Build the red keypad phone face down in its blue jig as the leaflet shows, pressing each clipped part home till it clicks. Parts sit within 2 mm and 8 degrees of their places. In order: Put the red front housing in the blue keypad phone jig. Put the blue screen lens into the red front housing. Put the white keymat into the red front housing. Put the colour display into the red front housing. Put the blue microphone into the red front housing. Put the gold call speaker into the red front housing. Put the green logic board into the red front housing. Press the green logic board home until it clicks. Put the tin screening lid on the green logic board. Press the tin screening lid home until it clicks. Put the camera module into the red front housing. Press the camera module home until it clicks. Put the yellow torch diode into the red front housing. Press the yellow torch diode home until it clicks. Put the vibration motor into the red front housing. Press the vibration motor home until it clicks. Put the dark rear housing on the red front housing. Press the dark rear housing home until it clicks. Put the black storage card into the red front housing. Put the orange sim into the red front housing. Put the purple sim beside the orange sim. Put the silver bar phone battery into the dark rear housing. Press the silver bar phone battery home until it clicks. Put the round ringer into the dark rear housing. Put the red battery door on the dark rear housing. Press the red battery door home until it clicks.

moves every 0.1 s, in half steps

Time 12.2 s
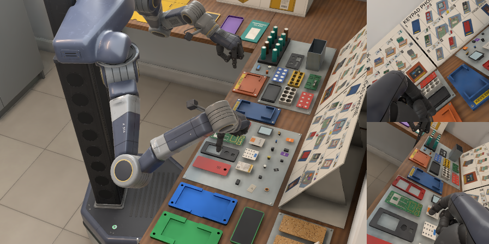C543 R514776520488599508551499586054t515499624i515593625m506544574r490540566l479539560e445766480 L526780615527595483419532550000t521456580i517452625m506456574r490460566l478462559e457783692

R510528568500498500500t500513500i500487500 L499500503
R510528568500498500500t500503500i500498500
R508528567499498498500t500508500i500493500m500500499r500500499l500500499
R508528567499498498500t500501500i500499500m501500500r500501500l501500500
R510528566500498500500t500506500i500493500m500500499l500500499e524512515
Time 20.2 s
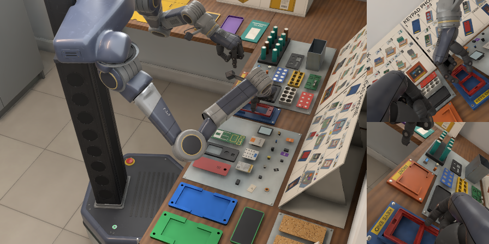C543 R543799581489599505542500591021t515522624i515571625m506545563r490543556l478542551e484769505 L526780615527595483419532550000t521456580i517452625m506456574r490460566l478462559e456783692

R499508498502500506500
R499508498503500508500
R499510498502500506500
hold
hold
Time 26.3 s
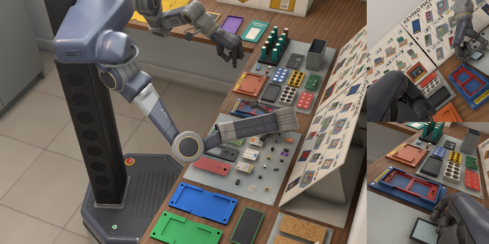C543 R548807554466593515543501590025t517519607i517575607m506543574r490540567l479539560e484767502 L526780615527595483419532550000t521456580i517452625m506456574r490460566l478462559e456783692

hold
hold
hold
R498496501
R498494501
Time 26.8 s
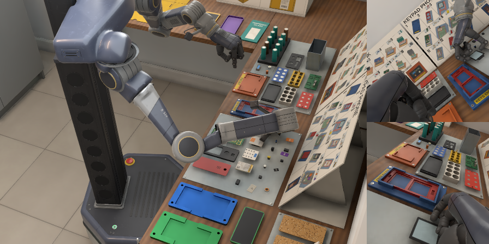C543 R548807554466593515543501590025t517519607i517575607m506543574r490540567l479539560e484767502 L526780615527595483419532550000t521456580i517452625m506456574r490460566l478462559e456783692

R497496499
R497500499
R498502501
hold
hold
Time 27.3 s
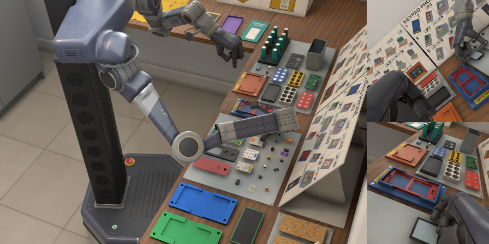C543 R548807554466593515543501590025t517519607i517575607m506543574r490540567l479539560e484767502 L526780615527595483419532550000t521456580i517452625m506456574r490460566l478462559e456783692

hold
Rt500501500r500500499
Ri500499500m500500499r500500498l500500499
Rt500503500i500497501m500501500r500500499
Rt500501500i500499500m500500499
Ri500499500m500500499r500500499l500500499
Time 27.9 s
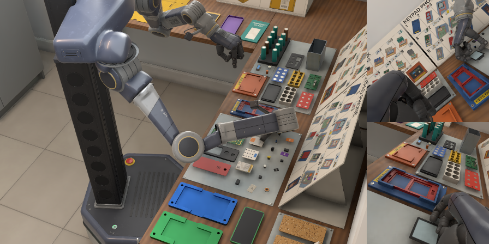C543 R548807554466593515543501590023t517520607i517573608m506544574r490540565l478539559e484767502 L526780615527595483419532550000t521456580i517452625m506456574r490460566l478462559e456783692

Rt499500500i500499500m500500501r500500501l501500500
Ri500498500m500500499r500500499
Ri500498500l500500499
Rt500501500m500500501r500500501l500500501
Rt500502500m500500499r499500500l500500499
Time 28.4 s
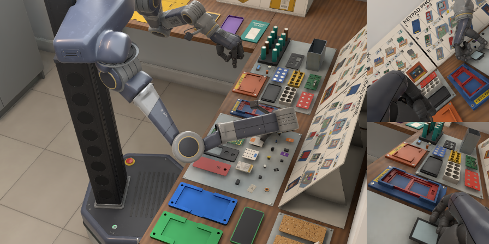C543 R548807554466593515543501590022t516521607i517571608m506544573r490540565l479539559e484767502 L526780615527595483419532550000t521456580i517452625m506456574r490460566l478462559e456783692

Ri500499500m500500501r500500501l500500501
Rm500500499r500500499l500500499
Ri500499500m500500499
Rt501501500m500500501r500500501l500500501
hold
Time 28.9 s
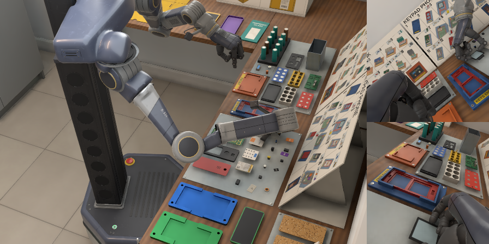C543 R548807554466593515543501590019t516522607i517570608m506544573r490540565l478539559e484767502 L526780615527595483419532550000t521456580i517452625m506456574r490460566l478462559e456783692

R498494501
R498486501
R497478503t500501499
R498470511
R498472532498500494500
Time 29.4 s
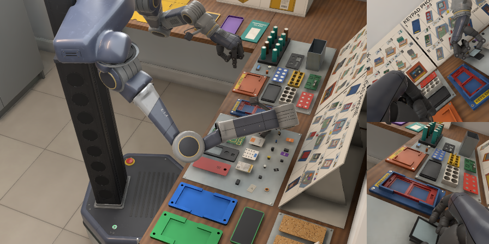C543 R548803555466593515543501590019t517523606i517571608m506544574r490540566l478539560e484766501 L526780615527595483419532550000t521456580i517452625m506456574r490460566l478462559e456783692

R495486561496500489500
R493496580493500485500
R495500584492500484500e510506518
R495506573493500485500e510502518
R497514554497500491500e506506517
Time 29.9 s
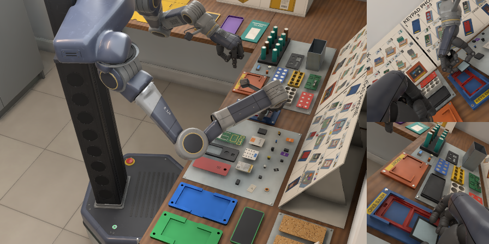C543 R548802574478597509543501590019t517523606i517571608m506544574r490540566l478539560e486767505 L526780615527595483419532550000t521456580i517452625m506456574r490460566l478462559e456783692

R496514531
R496506512t500501500
hold
hold
hold
